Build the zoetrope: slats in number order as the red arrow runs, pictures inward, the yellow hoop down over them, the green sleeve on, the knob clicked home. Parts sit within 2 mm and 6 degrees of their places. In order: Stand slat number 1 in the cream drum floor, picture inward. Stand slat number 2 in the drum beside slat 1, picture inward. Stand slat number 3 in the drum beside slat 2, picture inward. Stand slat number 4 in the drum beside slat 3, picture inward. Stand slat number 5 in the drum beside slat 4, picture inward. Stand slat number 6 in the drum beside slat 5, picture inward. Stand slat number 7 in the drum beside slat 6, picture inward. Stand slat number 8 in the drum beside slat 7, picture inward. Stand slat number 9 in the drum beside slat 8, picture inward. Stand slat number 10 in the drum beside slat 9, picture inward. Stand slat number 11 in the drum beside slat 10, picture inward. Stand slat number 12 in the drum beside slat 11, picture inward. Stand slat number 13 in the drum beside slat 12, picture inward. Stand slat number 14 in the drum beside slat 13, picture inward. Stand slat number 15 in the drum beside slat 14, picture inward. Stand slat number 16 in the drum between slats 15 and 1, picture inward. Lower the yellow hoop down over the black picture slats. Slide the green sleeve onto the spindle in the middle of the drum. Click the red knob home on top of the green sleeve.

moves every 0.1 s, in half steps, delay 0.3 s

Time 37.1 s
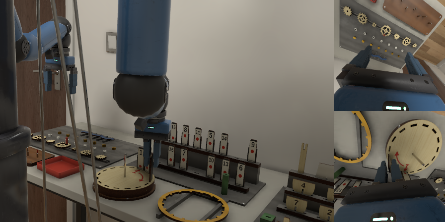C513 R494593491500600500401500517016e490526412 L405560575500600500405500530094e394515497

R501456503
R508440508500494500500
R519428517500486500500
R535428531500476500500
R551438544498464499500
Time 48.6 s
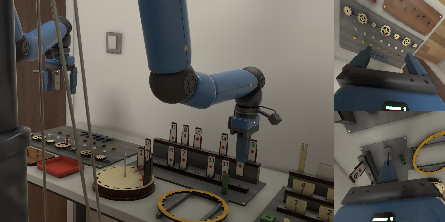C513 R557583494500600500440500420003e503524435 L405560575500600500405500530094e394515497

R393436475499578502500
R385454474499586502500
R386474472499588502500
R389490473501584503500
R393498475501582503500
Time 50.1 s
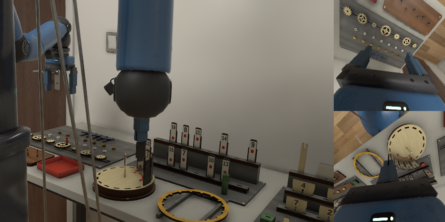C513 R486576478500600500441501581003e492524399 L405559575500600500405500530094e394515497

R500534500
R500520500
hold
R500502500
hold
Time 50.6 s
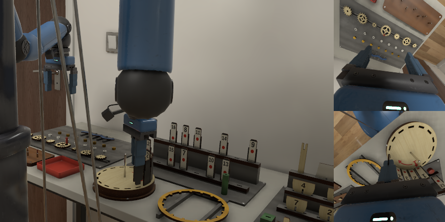C513 R486589478501600500443500582003e492524399 L405560575500600500405500530094e394515497

R500500500
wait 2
R502502501
R501504503
R501506503
R500510500
R501514498
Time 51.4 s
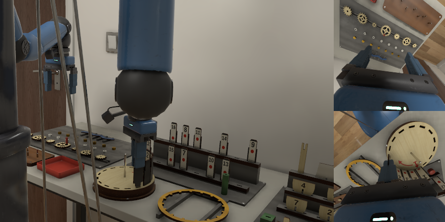C513 R486590478500600500443500582003e492524399 L405560575500600500405500530094e394515497

R500516500
R500510500
hold
hold
R500500500500500500513
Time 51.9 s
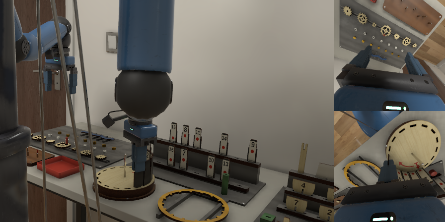C513 R486593478501600500443500582003e492524399 L405560575500600500405500530094e394515497

hold
hold
hold
hold
hold
R500494500
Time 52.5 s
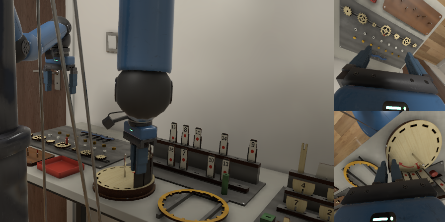C513 R486593478501600500443500582016e492524399 L405560575500600500405500530094e394515497

R500486500
R500470500500496500500
R500452500500486500500
R505440504500470500500
R513438515500452500500
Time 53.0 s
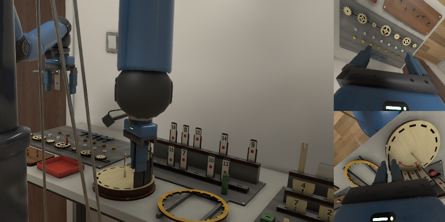C513 R486590478500600500442500581016e492524399 L405560575500600500405500530094e394515497

R527448534500432500500
R540464553500414500500
R552480566498406499500
R559492579498404499500
R567498586500402500500
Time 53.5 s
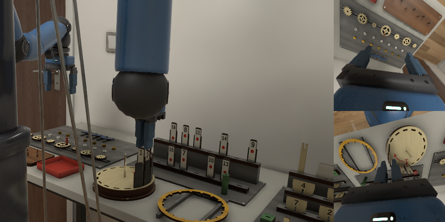C513 R493575487500600501405500532016e490525406 L405559575500600500405500530094e394515497

R571500588501400498500
R569502587501400498500
R563512580501410498500
R553528569501424498500
R539548550501442498500
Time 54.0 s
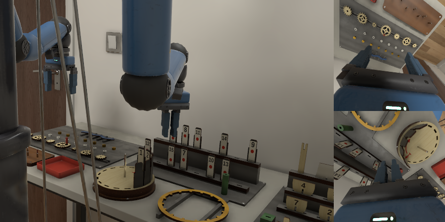C513 R510575509499600500413499450016e493526431 L405560575500600500405500530094e394515497

R525562533503462499500
R511566516503480499500
R501562503
R498546499
R498526499
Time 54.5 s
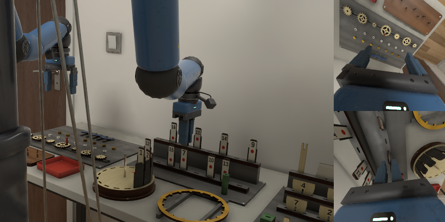C513 R520588521500600500446500416016e497523445 L405560575500600500405500530094e394515497

R498512499
hold
hold
R500498500500500500484
hold
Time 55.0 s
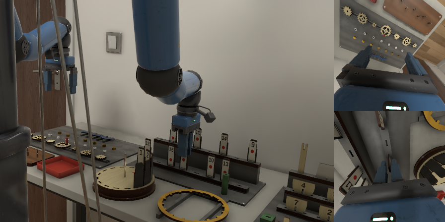C513 R519595521500600500446500416016e498523445 L405560575500600500405500530094e394515497

hold
hold
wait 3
R500494500
R500486500
R499472497500508500500
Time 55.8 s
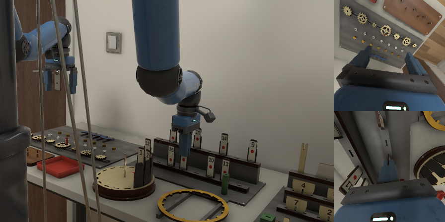C513 R519595521500600500446500416003e498523445 L405560575500600500405500530094e394515497

R498454495500520500500
R489434486500534500500
R477418477500552500500
R466414463499570502500
R454416449499586502500
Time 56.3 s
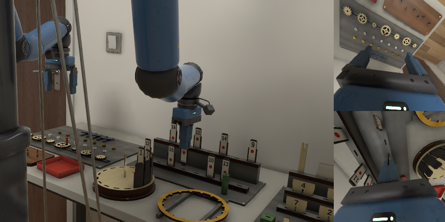C513 R518585520500600500434500425003e497523443 L405560575500600500405500530094e394515497

R445430436497594501500
R437448429497598501500
R432466426499600502500
R433482425499600502500
R434494425499598502500
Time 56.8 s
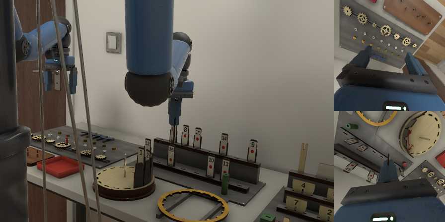C513 R503564503500600500400500505003e492526429 L405560575500600500405500530094e394515497

R434500425499596502500
R437506431499592502500
R443516436499586502500
R451530443499574502500
R462546457499556502500
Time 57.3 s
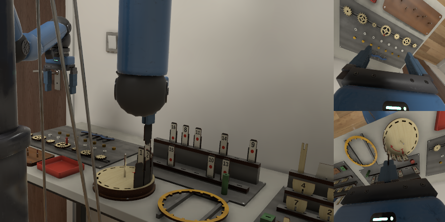C513 R486563484501600500442500581003e491526409 L405560575500600500405500530094e394515497

R475564472499538502500
R489578486499520502500
R498578495500508500500
R503566499
R502548501
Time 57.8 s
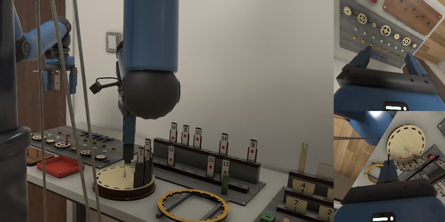C513 R479577475500600499477501597003e495523398 L405559575500600500405500530094e394515497

R502530501502500501500
R500516500
R500508500
hold
R500500500
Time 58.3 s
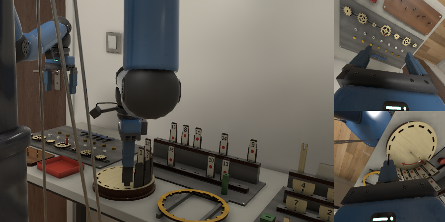C513 R479589475500600500478500598003e495523397 L405560575500600500405500530094e394515497

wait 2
R503502499
R504504500
R502506501
R500510500
R500514500
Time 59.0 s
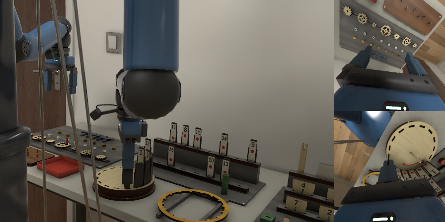C513 R479590475500600500478500598003e495523397 L405560575500600500405500530094e394515497

R500516500
R500510500
hold
hold
hold
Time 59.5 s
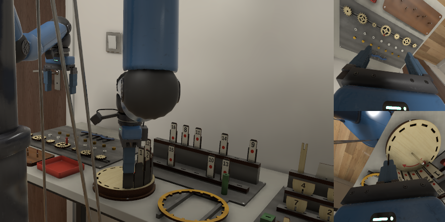C513 R480593475500600500478500598003e495523398 L405560575500600500405500530094e394515497

R500502500500500500513
hold
hold
hold
hold
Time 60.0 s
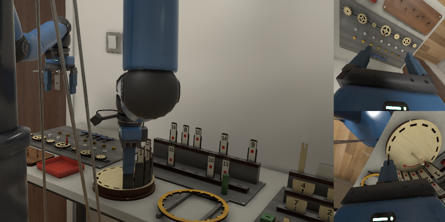C513 R480593475500600500478500598003e495523398 L405560575500600500405500530094e394515497

hold
R500496500
R500486500
R500472500
R500456500
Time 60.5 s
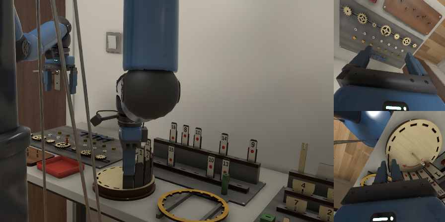C513 R480593476500600500478500598016e495523398 L405560575500600500405500530094e394515497

R505440509500504500500
R515426522500508500500
R524426541500514500500
R534438561498520499500
R546456579498524499500
